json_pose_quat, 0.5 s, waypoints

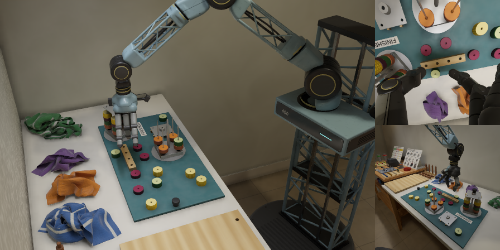R 688 -431 147, -2 3 -100, 46 89 2, 51, tips 0 -38 176, 30 125 157, 0 36 178, -30 123 159. Camera 1274 897 1104, -46 -70 -55, -83 55 0
{"arm": {"position": [0.688, -0.431, 0.147], "rotation": [0.011, -0.236, -0.972, -0.012], "gripper": 0.051, "thumb": [0.000, -0.038, 0.176], "index": [0.030, 0.125, 0.157], "middle": [0.000, 0.036, 0.178], "ring": [-0.030, 0.123, 0.159]}}

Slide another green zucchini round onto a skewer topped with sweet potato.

{"arm": {"position": [0.743, -0.464, 0.080], "rotation": [0.002, -0.198, -0.980, -0.009], "index": [0.030, 0.124, 0.157], "ring": [-0.030, 0.125, 0.157]}}
